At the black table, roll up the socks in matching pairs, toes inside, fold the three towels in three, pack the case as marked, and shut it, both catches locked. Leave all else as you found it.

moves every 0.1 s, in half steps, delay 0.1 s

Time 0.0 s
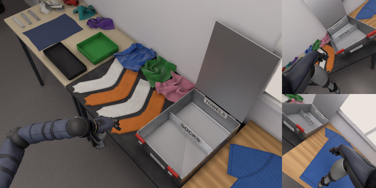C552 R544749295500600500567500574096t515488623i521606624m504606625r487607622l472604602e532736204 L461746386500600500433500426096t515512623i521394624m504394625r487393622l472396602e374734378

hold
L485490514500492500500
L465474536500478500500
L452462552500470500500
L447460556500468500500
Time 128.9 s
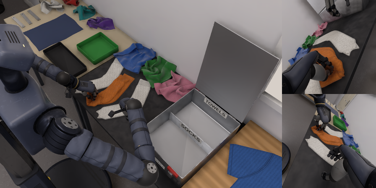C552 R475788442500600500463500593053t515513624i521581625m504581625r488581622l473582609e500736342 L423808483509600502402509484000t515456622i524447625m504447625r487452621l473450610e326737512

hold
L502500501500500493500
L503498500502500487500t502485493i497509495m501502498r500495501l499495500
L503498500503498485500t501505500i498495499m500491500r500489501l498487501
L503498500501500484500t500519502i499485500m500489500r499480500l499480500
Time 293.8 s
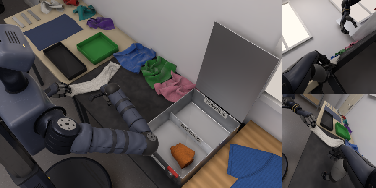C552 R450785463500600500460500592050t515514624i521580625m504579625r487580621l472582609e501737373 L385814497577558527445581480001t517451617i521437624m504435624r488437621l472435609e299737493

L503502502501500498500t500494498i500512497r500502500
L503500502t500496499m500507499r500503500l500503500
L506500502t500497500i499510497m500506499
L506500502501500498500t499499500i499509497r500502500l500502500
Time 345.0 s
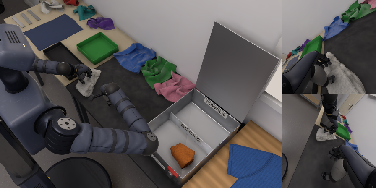C552 R450785463500600500460500592050t515514624i521580625m504579625r487580621l472582609e501737373 L412799513503600505447506415036t515479624i521428625m504427625r488427622l472425609e317747500

L500492497
hold
hold
L490496486495506504500t500505500i500495500m500495500r500495500l500495500
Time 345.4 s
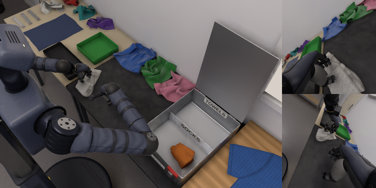C552 R450785463500600500460500592050t515514624i521580625m504579625r487580621l472582609e501737373 L412797512502600503445504416036t515478624i521428625m504427625r488427622l472425609e317745502

L482492470489512509500t500512500i500488500m500489500r500488500l500489500
L473494462489514509500m500490500
L471500458490514508500
L470506462492514504500l500498500
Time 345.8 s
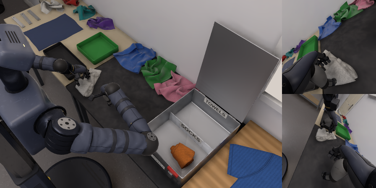C552 R450785463500600500460500592050t515514624i521580625m504579625r487580621l472582609e501737373 L408796506497600497439495421057t515489624i521417625m504417625r488416622l472414609e315742503

L475512470495514504500
L480518479498510503500
L489524488500506500500
L495528494
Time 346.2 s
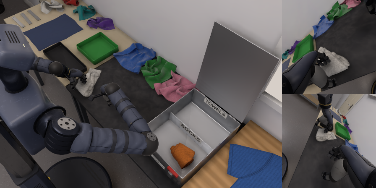C552 R450785463500600500460500592050t515514624i521580625m504579625r487580621l472582609e501737373 L403799500494600494432492427059t515490624i521416625m504416625r488415622l472413609e310738502

L497528498502500497500
L498524499502500497500
L498520499502500497500
L500516500504500498500
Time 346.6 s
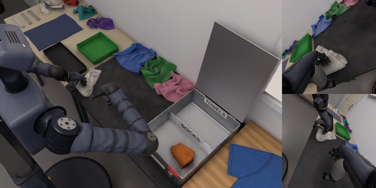C552 R450785463500600500460500592050t515514624i521580625m504579625r487580621l472582609e501737373 L403805500496600495432494427059t515490624i521416625m504416625r488415621l472413609e309740500

L501512498504500498500
L500508497502500497500
L498504499
hold
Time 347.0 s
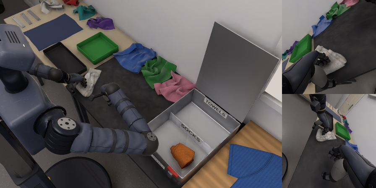C552 R450785463500600500460500592050t515514624i521580625m504579625r487580621l472582609e501737373 L403807499498600498432497427059t515490624i521416625m504416625r488415621l472413609e309741499

Lm500499501
hold
L497502491
L491502482
L488506475504500498500
L487508474508500491500
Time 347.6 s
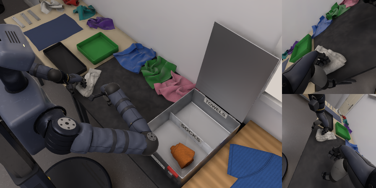C552 R450785463500600500460500592050t515514624i521580625m504579625r487580621l472582609e501737373 L402807498499600498431498427060t515491624i521416625m504415626r488415621l472413609e308741498

L485510473515500486500e479502481
L485512473519500484500e477506474
L485512473520500482500
L485514473519500479500m500501500
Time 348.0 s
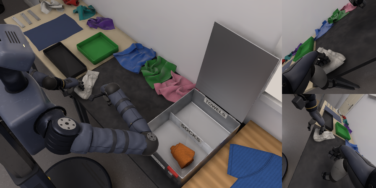C552 R450785463500600500460500592050t515514624i521580625m504579625r487580621l472582609e501737373 L400808493508599509432512428060t515491624i521416625m504414626r488415621l472413609e304742494

L485514473520500478500m500502500
L488514472522500479500
L487514474521500480500
L488514475521500480500
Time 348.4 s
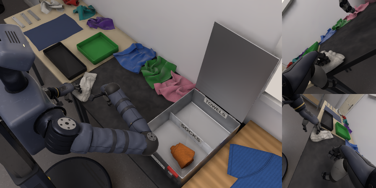C552 R450785463500600500460500592050t515514624i521580625m504579625r487580621l472582609e501737373 L398810488523594524435533431060t515491624i521416625m504414626r488415621l472413609e299745485

L490514476522500479500m500503499
L490514476522500479500
L488514475521500480500
L489514478519500479500
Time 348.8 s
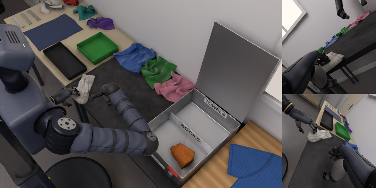C552 R450785463500600500460500592050t515514624i521580625m504579625r487580621l472582609e501737373 L396812484536585539442553438060t515491624i521416625m504415625r488415621l472413609e296749476

L495514487520500478500
L500514497522500479500
L503514502522500479500
L503512502520500482500
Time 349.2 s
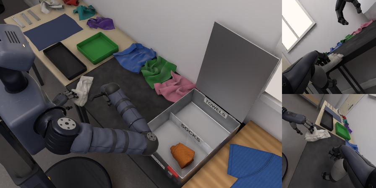C552 R450785463500600500460500592050t515514624i521580625m504579625r487580621l472582609e501737373 L395814481548571551451570448060t515491624i521416625m504416625r488415621l472413609e297753470

L502508501511500488500m501502500
L502504501503500495500
hold
Lm500502500
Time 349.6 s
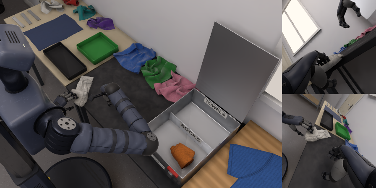C552 R450785463500600500460500592050t515514624i521580625m504579625r487580621l472582609e501737373 L396815481554561557458579455060t515491624i521416625m504416625r488415621l472413609e300757467

L499500502t500495500i500505500m500505500r500505500l500505500
L499498502500500500500t500487500i500512500m500512500r500512500l500513500
L500498503501500498500i500512500r500512500l500512500
L503498502t500489500i500512500m500512500r500512500l500511500
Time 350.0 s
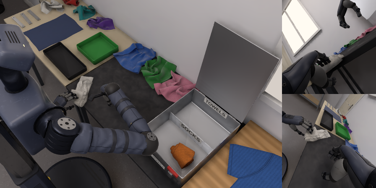C552 R450785463500600500460500592050t515514624i521580625m504579625r487580621l472582609e501737373 L396815482555561558458579456046t515482624i521422626m504421625r487422622l472423609e300757468

L502500504501500498500t500502500i500502500m500502500r500506500l500502500
L502500504t500494499i500505499m500503499r500506500l500502500
L502502504501500498500t500499500i500505500m500504500l500503500
L504500505t500497500r500505499
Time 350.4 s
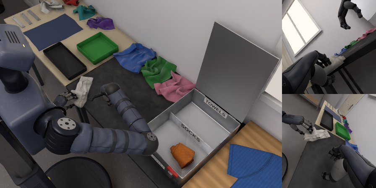C552 R450785463500600500460500592050t515514624i521580625m504579625r487580621l472582609e501737373 L396814482556559559459581457034t515476624i521428625m504426625r487428622l472429609e300757468

L504500505503500500500t500498501i500505500m500504501
L504500505m500505500
L504500505501500498500t500497499i500505499m500502499r500506500l500503500
L504498505t501486496i499511497m500505498r500507500l500505500
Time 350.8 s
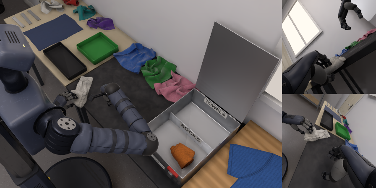C552 R450785463500600500460500592050t515514624i521580625m504579625r487580621l472582609e501737373 L397813483556557560460582459028t515474625i521432626m504430626r487431622l472432609e301757468

L504498505501500498500t500499500i500502500m500501500r500504500l500502500
L502498504t500498500i500502500m500501501r500503500l501501500
L502498504t500496499i500503499m500501500
L502500504500500500500m500502500r500503500l500502500
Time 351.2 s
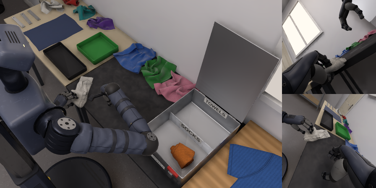C552 R450785463500600500460500592050t515514624i521580625m504579625r487580621l472582609e501737373 L397812483557556560461583459020t515468623i521435625m504432625r487436622l472435609e301757468

Lt500498500
Lt500502501i500501500
Lt500503501r501502499
Lt500503501l500501500
L500500503499500502500i500500501
L500498503490500510500t500502500r500502500
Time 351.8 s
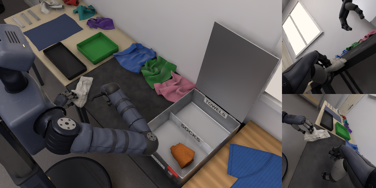C552 R450785463500600500460500592050t515514624i521580625m504579625r487580621l472582609e501737373 L398812483557556560462583459017t515468623i521436625m504434625r488438622l472437609e301757468

L500496503480500518500t500501500
L500492503476498524500e484474523
L500492503475500526500
L500494500474500523500
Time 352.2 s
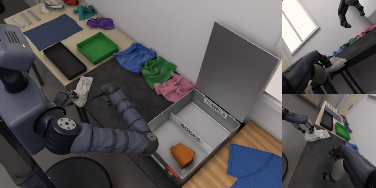C552 R450785463500600500460500592050t515514624i521580625m504579625r487580621l472582609e501737373 L397811483550568553453573450020t515469624i521436626m504434625r488438622l472438609e298754471

L500494500475500522500
L500496500485500514500
hold
hold
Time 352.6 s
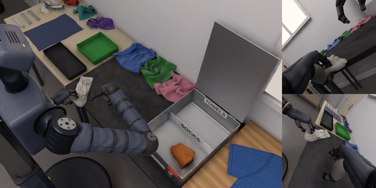C552 R450785463500600500460500592050t515514624i521580625m504579625r487580621l472582609e501737373 L397810483539582541443557440020t515470624i521435626m504434625r487438622l472438609e296749475

hold
hold
L502498504494500505500t500494499i500504499m500502500
L504496505488500511500t501483495i499510497m500505499
L505494506486500512500t503474490i499515495m500508498r500502500l500501500
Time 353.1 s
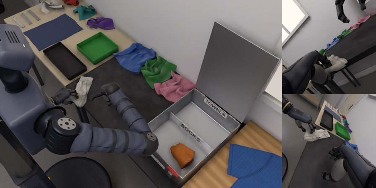C552 R450785463500600500460500592050t515514624i521580625m504579625r487580621l472582609e501737373 L397810483536585539442553438016t515467623i521437625m504435625r488439622l472438609e296749475

L505494506486500512500t503476489i499515494m500508497r500503500l500502500
L505496506485500514500
L504496505485500514500t503480491m500506498
L502496504486500512500i500515494m500506498l500501500
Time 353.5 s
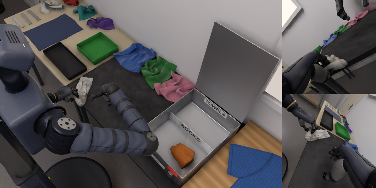C552 R450785463500600500460500592050t515514624i521580625m504579625r487580621l472582609e501737373 L398809484528591529437540434005t515458621i520439625m504438624r487441622l472439609e297747479

L503498502486500512500t503480491i500516494m500507498r500502500l500501500
L503498502486500512500t503479490l500502500
L502498501488500514500
L500498500492500509500i499517494m501507498r500502499
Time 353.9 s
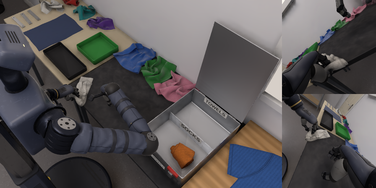C552 R450785463500600500460500592050t515514624i521580625m504579625r487580621l472582609e501737373 L398808484519596520434528430004t516458621i521439625m504439624r487442622l472441609e298746483

hold
L500502500
Lt503478490r500502500l501501500
L500502500
Li498517494
L500500503499498502500t502477489m500507497
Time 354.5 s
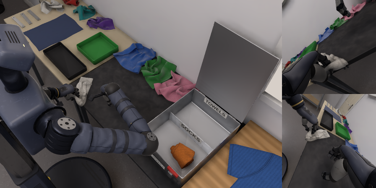C552 R450785463500600500460500592050t515514624i521580625m504579625r487580621l472582609e501737373 L398808484517597518433525430004t516459622i522439625m504440625r487443622l473443609e299746484

L504486508492494509500i499518493l500501500
L508470513483488515500t503477489m500508497r500502500
L509466518477486518500
L511470520477486518500
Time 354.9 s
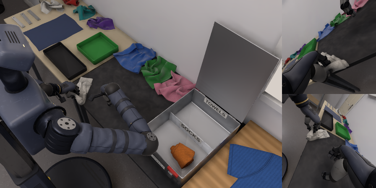C552 R450785463500600500460500592050t515514624i521580625m504579625r487580621l472582609e501737373 L399804486509599510436514424004t516459622i522440625m504440625r487444622l473443609e301747486

L511474522477486518500t503476489
L512478525477486518500
L512480528476486517500i498518493
L513484531476486517500r500502499l500501500
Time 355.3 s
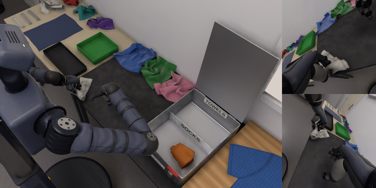C552 R450785463500600500460500592050t515514624i521580625m504579625r487580621l472582609e501737373 L400799490496600494444492417004t516459623i522440625m504440625r487444622l473444609e308749491

L514488536475486514500
L515492537475486514500t503475488m500508497
L515496537475486514500i499518493e542504524
L515500537474486513500
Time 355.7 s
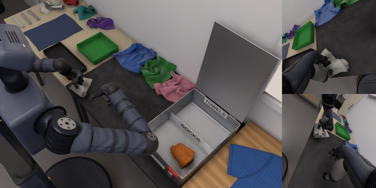C552 R450785463500600500460500592050t515514624i521580625m504579625r487580621l472582609e501737373 L403797497487596474455471416003t515459623i521440625m504441625r487445622l473445609e316751496

L515506537474486513500m501508497
L514510536475486512500i498518493r501502500
L512512532485486507500
L511512530497486500500l500501500
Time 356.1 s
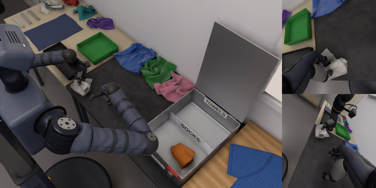C552 R450785463500600500460500592050t515514624i521580625m504579625r487580621l472582609e501737373 L406798504482588455467452419003t515459623i520441625m504441625r487446622l473445609e325752500

L506516526503486500500
L506518523506486499500
L506522519507486497500
L505526513507486497500
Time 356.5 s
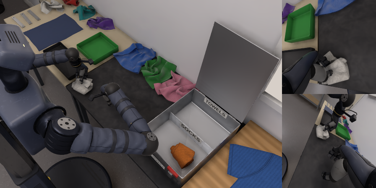C552 R450785463500600500460500592050t515514624i521580625m504579625r487580621l472582609e501737373 L408801510487589455475454415003t514459623i520441625m504441625r488446622l473445609e327754500

L501528508507486497500
L499526504506486499500
L499518502
L500508500503496500500i500519493
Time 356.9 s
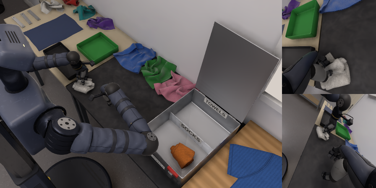C552 R450785463500600500460500592050t515514624i521580625m504579625r487580621l472582609e501737373 L408807512492590458483457411003t514459623i520441625m504441625r488446622l473445609e327756497

L500502500
Lt505474488
Lt505473487m500509496r500502499
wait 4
L500502503511502498500
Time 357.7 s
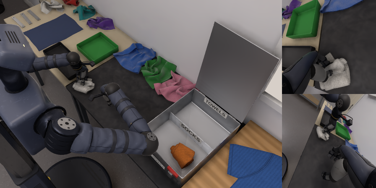C552 R450785463500600500460500592050t515514624i521580625m504579625r487580621l472582609e501737373 L408807512493591459484458411003t514460623i520441626m503441625r487446622l473445609e327756497

L501502506522500496500t504480492i500513495m501505498r500498500l499497500
L499500504528500495500t502499498i501500498m501495499r500489500l500492501
L499500502528500495500t501516501i501489499m501488500r500485500l500484500
L500500503526500494500t501520501i501487499m500488500r501490499l500484500
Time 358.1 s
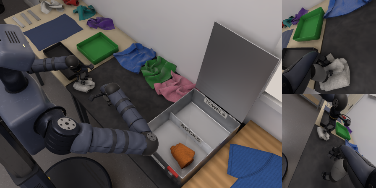C552 R450785463500600500460500592050t515514624i521580625m504579625r487580621l472582609e501737373 L408807513495596473483473405007t514461623i520439625m504438625r487439622l472440610e325756496

L502500501525500496500t501520502i501488501m500491501r500491500
L499498502524500497500t501514501i500492501m500497501l500495500
L500496500522500496500t500510500m500499500r500496500
L499498502522500496500t500505500i500501500
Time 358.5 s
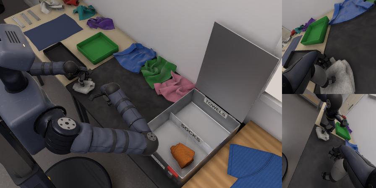C552 R450785463500600500460500592050t515514624i521580625m504579625r487580621l472582609e501737373 L409807514498600491482491402040t515482624i521426626m504427626r487428622l472426610e324757494

L500498500519500497500t500502500
L500498500517500497500t500500501
L500498500514500498500t500498500
L500492500511500498500t500497500
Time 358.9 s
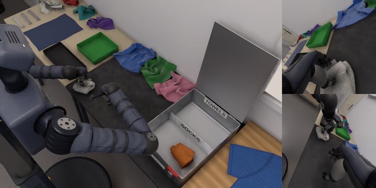C552 R450785463500600500460500592050t515514624i521580625m504579625r487580621l472582609e501737373 L409806515501600504482504402043t515485624i521427625m504427625r488427622l472426610e323758492

L500484500508502499500t500495500
L500474500503504500500t500495500
L500466500497508500500t500496500e495480521
L502458501494514501500
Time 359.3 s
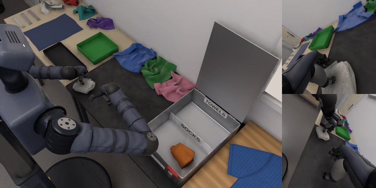C552 R450785463500600500460500592050t515514624i521580625m504579625r487580621l472582609e501737373 L409802515502600508481508402038t515480624i521427625m504427625r488427622l472426610e322758492

L502454501491518503500
L500444507491522503500
L497440515492524501500
L496460512494516501500
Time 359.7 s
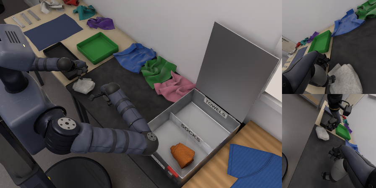C552 R450785463500600500460500592050t515514624i521580625m504579625r487580621l472582609e501737373 L409791516501600502467502406037t515479624i521427625m504427625r488427622l472426610e320751498

L498484503
hold
hold
hold
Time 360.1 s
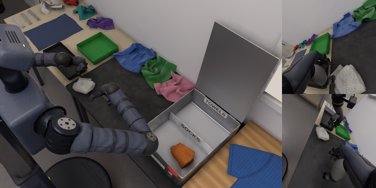C552 R450785463500600500460500592050t515514624i521580625m504579625r487580621l472582609e501737373 L408788517500600500462500407037t515479624i521427625m504427625r488427622l472426610e318747501

hold
hold
Rt500496500i500504500m500504500r500504500l500505500 L507474522500512500500t500504500i500496500m500496500r500495500l500495500
Rt500487500i500512500m500513500r500513500l500512498 L512448545500522500500t500507500i500493500m500493500r500493500l500493500
Rt500480500i500520500m500520500r500519500l500517495 L513436558500524500500
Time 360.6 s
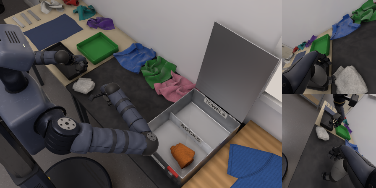C552 R450785463500600500460500592055t515512624i521582625m504582625r487583621l472585609e501737373 L409784520500600500457500410041t515481624i521425626m504425625r488424622l472423610e318745502

Rt501481499i500520499m500521500r500518500l500516494 L513438555500524500500m500497500
Rt500487499 L514436554500526500500
R496500502t500494499r500506500 L517438553500526500500
R478498521502508501500r500503500 L535452551500530500500
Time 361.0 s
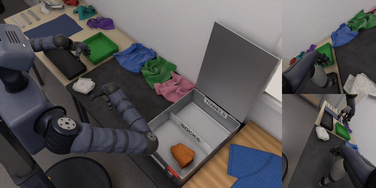C552 R450785463500600500460500592096t515490624i521605624m504605626r487603622l472604603e501737373 L412771532500600500441500419050t515486624i521421625m504421625r488420622l472419610e317736508

R458496544500516500500r500502500 L554468552501532498500
R445494554500520500500 L564476552501534498500
R444494556500520500500 L567478551500536500500
R446494553500520500500 L566478548500536500500
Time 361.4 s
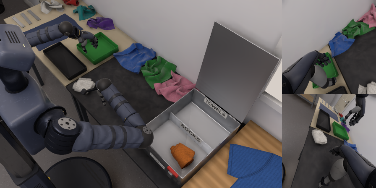C552 R440784472500600500471500596096t515489623i521605624m504605626r487606622l472604603e497741382 L423764543500600500423500436050t515486624i521421625m504421625r488420622l472419610e325735513

R447494551500520500500 L565476547501534498500
R445494552500520500500e455512568 L565476547501534498500
R445494552501520498500 L560478547501532498500
R449502552501520498500 L538486529501522498500
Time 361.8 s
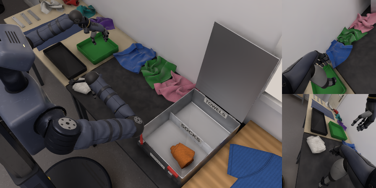C552 R429783483500600500485500599096t515489623i521605624m504606626r487606622l472604603e487745397 L437759553500600500410500457050t515486624i521421625m504421625r488420622l472419610e341735517

R452512552502520501500 L513494509
R452516552502522501500
R451516549501522498500e444496556
R453518550501522498500e449482559
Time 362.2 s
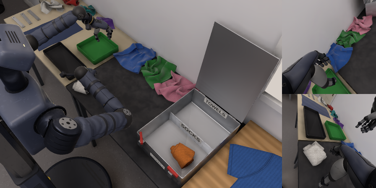C552 R418786494499600500501500600096t515489623i521605624m504606626r487606622l472604603e475748409 L440757556501600500407500464050t515486624i521421625m504420625r488420622l472419610e348734519

R456518552501522498500e443486553
R455518551500522500500e432498545
R457518548502520501500e431502540 L500500500
R472524529502514501500
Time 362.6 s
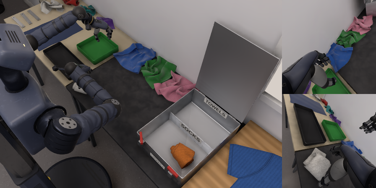C552 R408790505500600499517501599096t515489623i521605624m504606626r487606622l472604603e462746421 L440758556501600500407501463050t515486624i521421625m504420625r488420622l472419610e347733519

R489534509
R501538498e497502498
R501538498e501498498
R503538500e503496502
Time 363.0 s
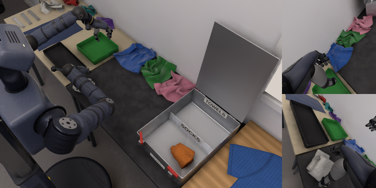C552 R406797508500600500521500598096t515489623i521605624m504606626r487606622l472604603e455747423 L440758556501600500407501463050t515486624i521421625m504420625r488420622l472419610e348734519

R498536499e504494505
R500522500e504492505
hold
hold
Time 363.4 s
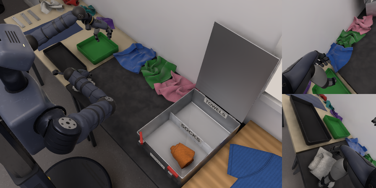C552 R406803508500600500521500598096t515489623i521605624m504606626r487606622l472604603e456746424 L440758556501600500407501463050t515486624i521421625m504420625r488420622l472419610e348734519

hold
R500502500
R500504500
hold
